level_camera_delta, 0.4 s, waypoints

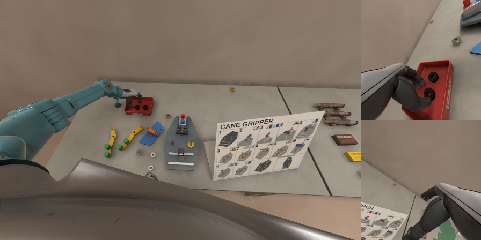R 450 128 204, 0 100 0, 26 0 97, 96, tips 15 -12 123, 21 106 124, 4 106 125. L -271 627 516, 0 100 0, -67 0 -74, 31, tips 15 -24 124, 24 -70 125, 6 -70 125. Base. Head 15 57. Camera 1425, 0 84 54, 100 0 0

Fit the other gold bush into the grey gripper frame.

R500500500 L500357499500500500508t500505500i500495500m500496500 B500500500 E499500
